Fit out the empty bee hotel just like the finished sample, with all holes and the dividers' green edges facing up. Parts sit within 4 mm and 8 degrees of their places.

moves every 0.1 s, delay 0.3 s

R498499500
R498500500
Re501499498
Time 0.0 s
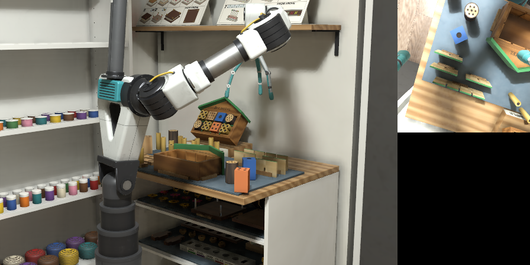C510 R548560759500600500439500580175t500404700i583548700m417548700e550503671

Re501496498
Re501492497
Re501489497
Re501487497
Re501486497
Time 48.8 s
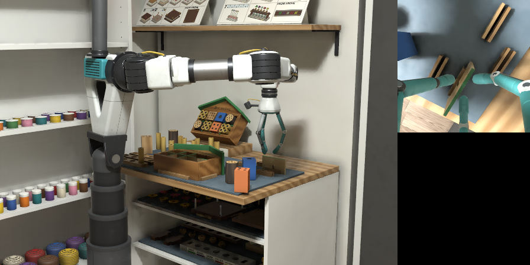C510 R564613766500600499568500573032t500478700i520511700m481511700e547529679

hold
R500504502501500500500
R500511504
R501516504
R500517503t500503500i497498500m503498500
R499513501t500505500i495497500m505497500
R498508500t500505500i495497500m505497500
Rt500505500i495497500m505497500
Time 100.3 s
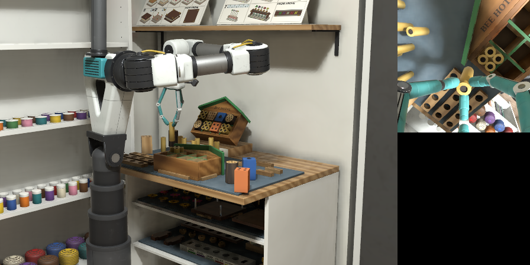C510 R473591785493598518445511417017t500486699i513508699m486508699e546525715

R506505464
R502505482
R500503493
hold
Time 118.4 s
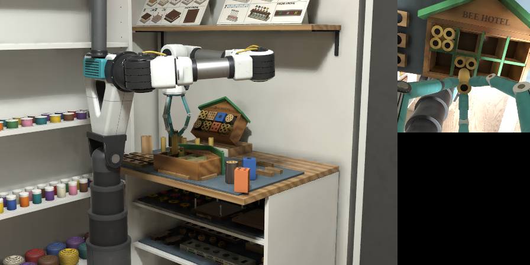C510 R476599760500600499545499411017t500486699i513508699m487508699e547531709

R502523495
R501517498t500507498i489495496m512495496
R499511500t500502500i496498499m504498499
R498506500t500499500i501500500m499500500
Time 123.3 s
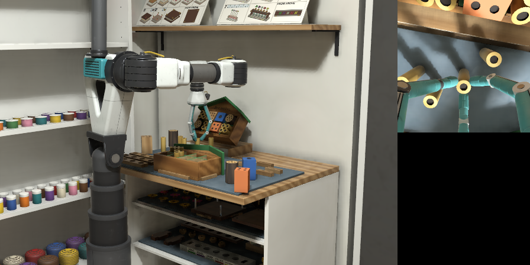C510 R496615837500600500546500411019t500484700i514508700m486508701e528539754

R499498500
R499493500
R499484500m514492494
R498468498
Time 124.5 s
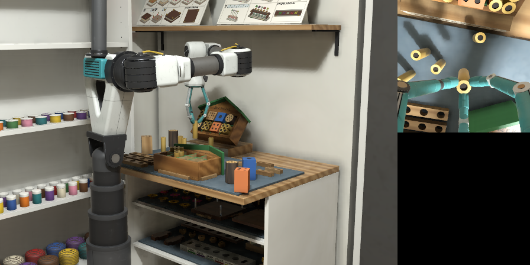C510 R493592824501600501546501411017t500485699i513508699m488507699e534527745

R476498429
R475499429
R475499429e515500460
R475500429499501501500e512498461
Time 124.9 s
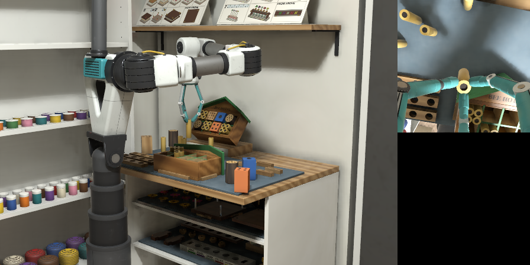C510 R486590803501600501546501411017t500485699i513508699m488507699e540527733

R476500430i486491494
R477500432
R479501438
R483504452
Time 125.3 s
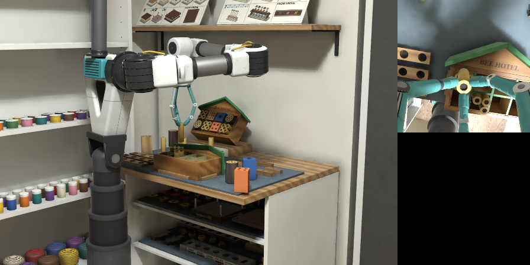C510 R479590780501600502545501411017t500485699i513508699m488507699e545526721

R488506468
R492505483
hold
hold
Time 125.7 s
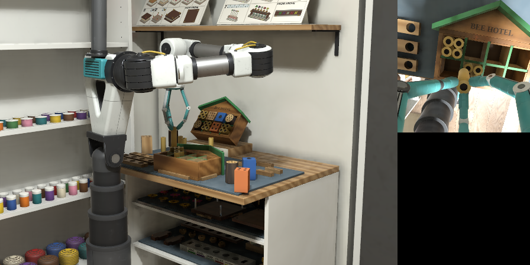C510 R474591763500600501545501411017t500485699i513507699m488507699e546526713

hold
hold
hold
R499501501
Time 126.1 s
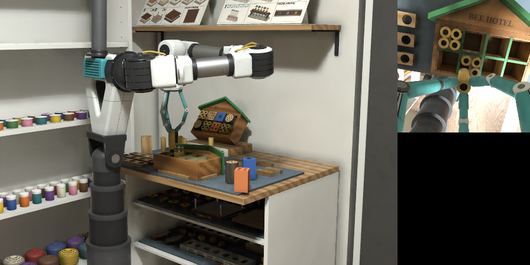C510 R473592761500600501545501411017t500485699i513507699m488507699e547527713

R499503501
R499505501
R499506500
R498507500
R499507500
R499507500
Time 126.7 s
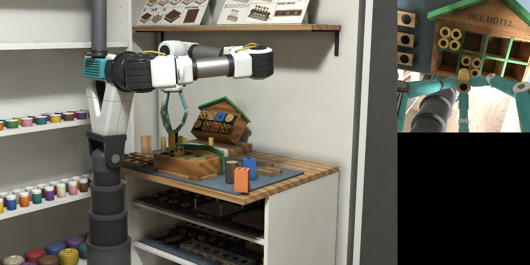C510 R473593761500600501545501411017t500485699i513507699m488507699e547528713

R500507500
R500507500
R499507500
R499507500
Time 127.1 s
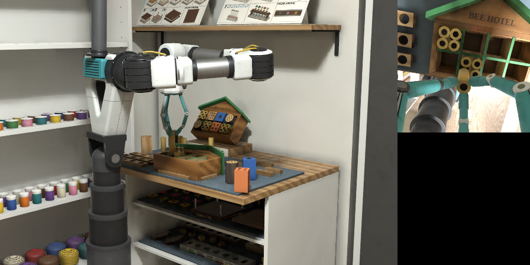C510 R473596761500600500545500411017t500485699i513507699m488507699e547529712

R499507501
R499507500
R498506500
R498504500
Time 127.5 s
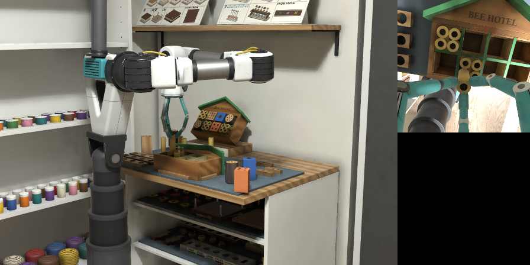C510 R474598761500600500545500411017t500485699i513507699m488507699e547531712

hold
hold
hold
R498505500
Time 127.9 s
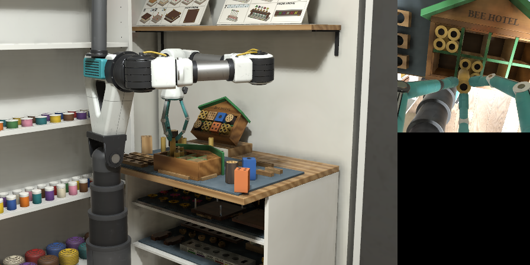C510 R474600761500600500545500411017t500485699i513507699m488507699e547532712

R498511500
R498519500
R498524500
R498523500
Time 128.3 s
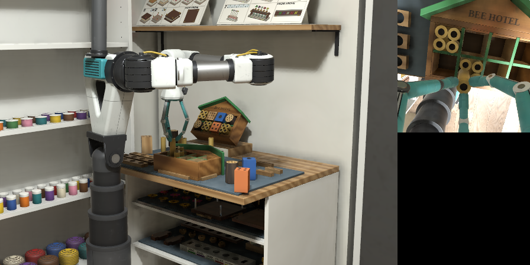C510 R474602761500600500545500411017t500485699i513507699m488507699e547533712

R498519500t500507498i489493496m510494496
R499512500t500502499i496498499m504498499
R499507500t500499500i501500500m499500500
Rt500499500i501501500m499501500
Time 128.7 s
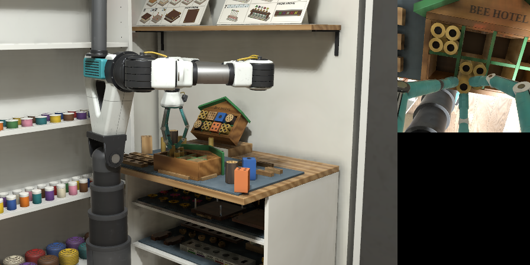C510 R473609761500600500545500411017t500485699i513507699m488507699e547538712

Rt500499500i502501500m499501500
Rt500498500i503502501m499501500
Rt500498500i504502501m498501500
Rt500498500
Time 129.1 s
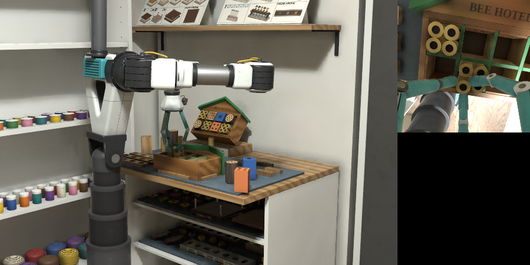C510 R474610761500600500545500411021t500482699i514508699m486508700e547539712

Rt500500499i505503501
Rt500501500
hold
Ri504503502
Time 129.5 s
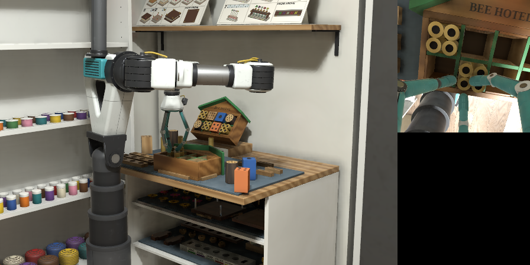C510 R474611761500600500545500411024t500480699i515508698m484509700e547539712

R499499501
R499493501i504504502
R499488506500499500500
R501487522500497500500e498489511
R503489540500495500500t500497500i501500500m497502500
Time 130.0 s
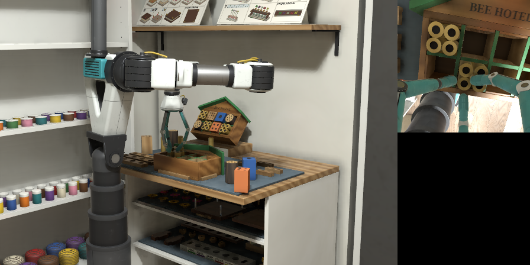C510 R474610761500600500545500411026t500481699i518510699m484509700e547539712

R505493557500493500500i500499499
R506495566500491500500
R507497570500491500500
R507498571500490499500t500499500
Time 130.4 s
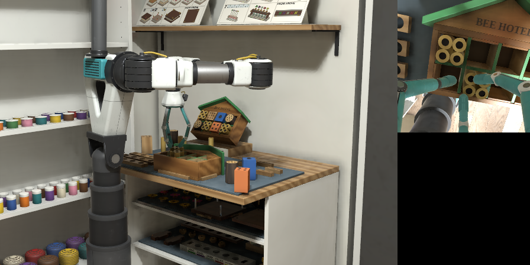C510 R475607771500600500549500413031t500479699i520512700m482510700e546536718

R507499572501491499500
R507500572501490499500
R507500572501491500500
R507500571501491500500
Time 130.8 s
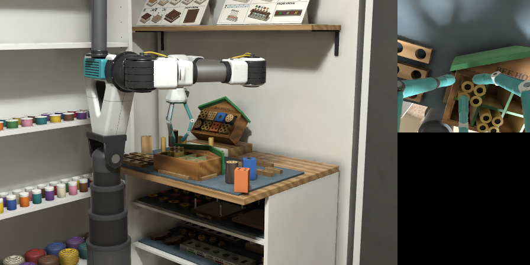C510 R477606793500600499558499418032t500478699i520511699m481511700e541536733

R507500571501491500500
R507500570501491499500
R507501567501491499500
R506503559501492499500
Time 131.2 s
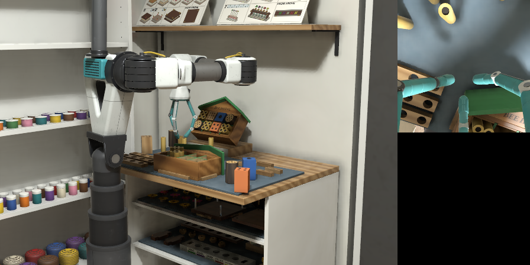C510 R480607816500600499566500425032t500477699i520511699m481511700e534536746

R504506545501494500500
R502507529501496500500
R501505515
hold
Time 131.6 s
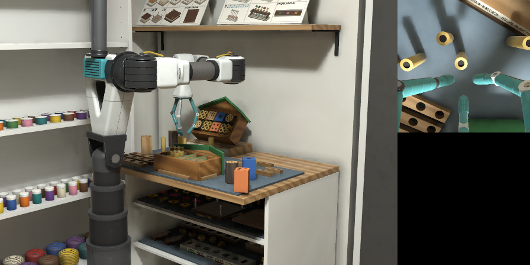C510 R482608835500600499572499431032t500477699i520511699m481511700e525536758

R499500502501499499500
hold
hold
R498505501501500500500
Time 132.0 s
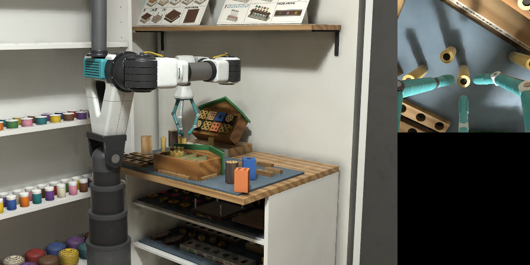C510 R482609839500600499573500432032t500477699i520511699m481511700e523537760

R498510501
R498515501
R499515500t500502500i498499500m503498499
R499512500t500504500i496498500m505497499
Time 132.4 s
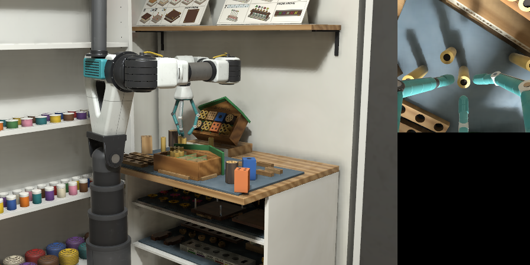C510 R482610839500600500574500432032t500477699i520511699m481511700e523537760

R499508500
Rt500504500i496498500m504498500
Rt500504500i496498500m504498500
Rt500504500i496498500
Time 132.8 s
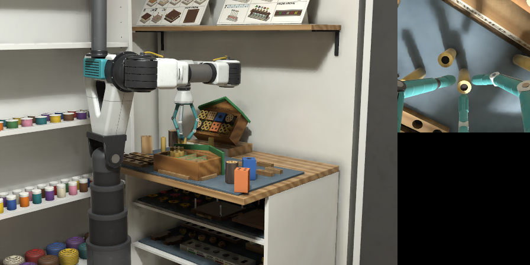C510 R482615839500600500574500432024t500481699i516510699m485508699e523540760

Rt500499500i499499500m501500500
Rt500504499i494496498m506497498
Rt500508497i489493496m511494496
R498498500t500511496i487492494m514492494
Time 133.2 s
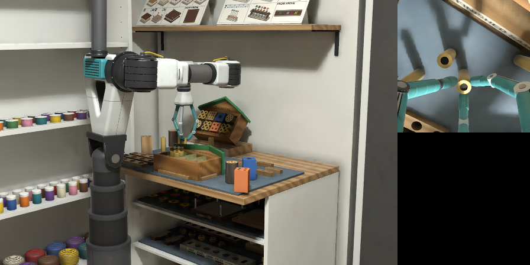C510 R482615839500600500574500432020t500483699i514509700m487507700e523540760

R498492500m513493495
R498483500t500509497i487492495
R499466497
R500452492
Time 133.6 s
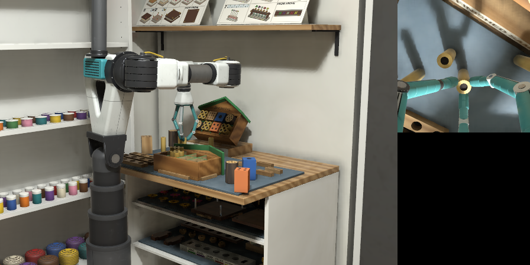C510 R482615839500600500574500432017t500485698i513508699m488507699e523540760

R502444478
R504445463
R507457447
R509471435
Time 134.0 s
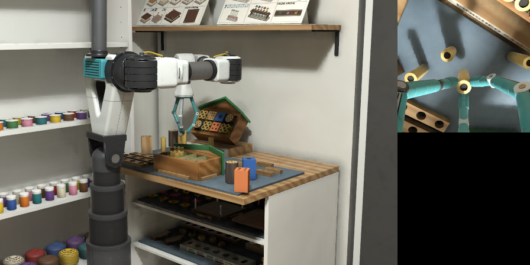C510 R482602837500600501574500432017t500485698i513508699m488507699e525533758

R509484429
R510493425499501500500
R509497424
R509499424
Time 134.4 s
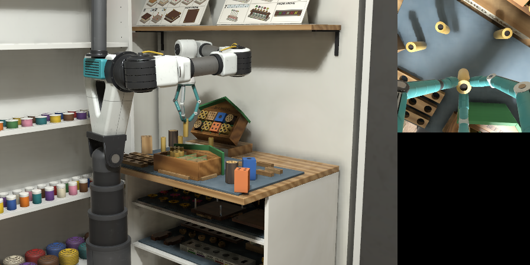C510 R485591819500600501574501432017t500485698i513508699m488507699e535528745

R509499424
R510500424
R510500424e516502427
R509500424
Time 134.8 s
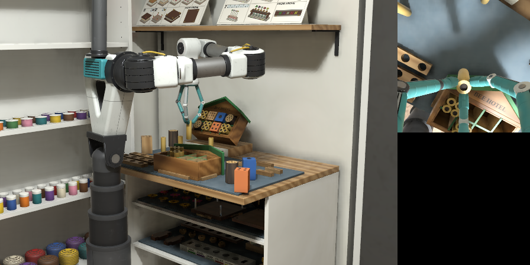C510 R489591795500600502573501432017t500485698i513508699m488507699e544529725

R509499425
R509500426
R509505429
R508510435
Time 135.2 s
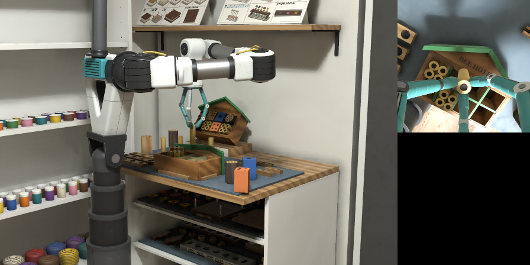C510 R493591771500600501573501432017t500485698i513508699m488507699e548530702

R505515452
R502516470
R500512486
hold
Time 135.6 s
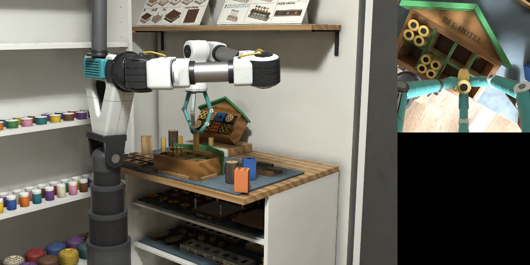C510 R497594750500600501573501432017t500485698i513508699m488507699e547533678

hold
hold
hold
R498504500501501499500
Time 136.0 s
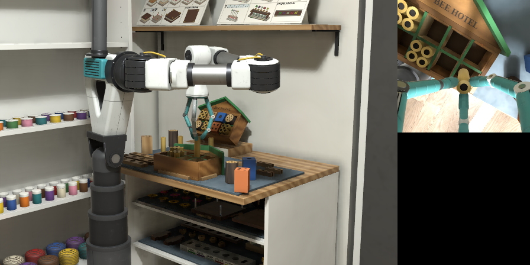C510 R497597746500600500573500432017t500485698i513508699m488507699e546534674

R497510500502501498500
R497520500
R497528501e498512493
R498533503e499514493
R498533504
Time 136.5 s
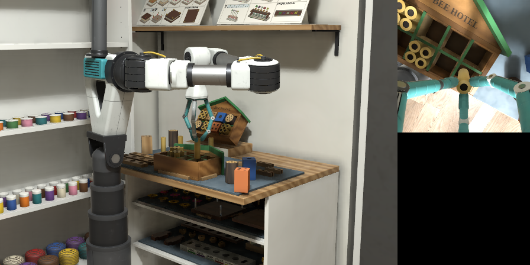C510 R497600746501600502573500431017t500485698i513508699m488507699e546536674

R498527503m512492495
R498520502t500506498i490494496m509494496
R499512501t500502500i497498499m503498499
R499507501t500499500i501500500m500501500
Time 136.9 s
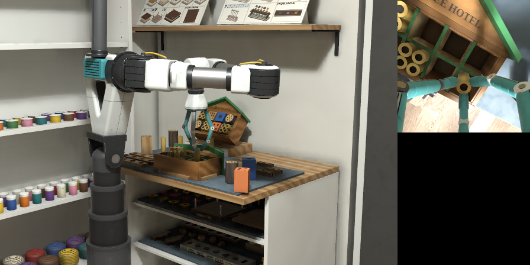C510 R497610747502600502573500431017t500485698i513508699m488507699e546540674

Rt500499500i501501500m499501500
Rt500499500i502501500m499501500
Rt500499500m499501500
Rt500499500
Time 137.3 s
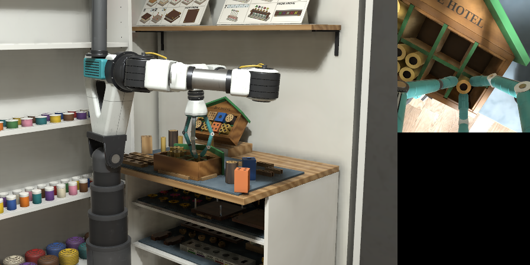C510 R497613747502600502573500431020t500483699i515509699m487508699e546542674

R498499500
Rm498501500
R498498500t500499500i501501500m497501500
R498492500m497501500
